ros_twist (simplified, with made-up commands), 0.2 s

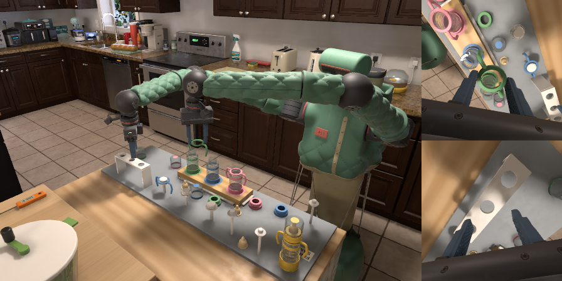R 896 -545 143, 0 0 -100, -65 -76 0, 65. L 801 -282 234, 0 0 -100, 75 -66 0, 46. Base. Camera 1522 375 721, -69 -57 -45, -63 78 -1

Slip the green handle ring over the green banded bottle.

right_twist: {linear: {x: 0.000, y: 0.000, z: 0.000}, angular: {x: 0.00, y: 0.00, z: 0.00}}
right_gripper: {position: 0.065}
left_twist: {linear: {x: -0.126, y: -0.186, z: 0.012}, angular: {x: 0.00, y: 0.00, z: 0.00}}
left_gripper: {position: 0.042}
cmd_vel: {linear: {x: 0.000, y: 0.000}, angular: {z: 0.00}}
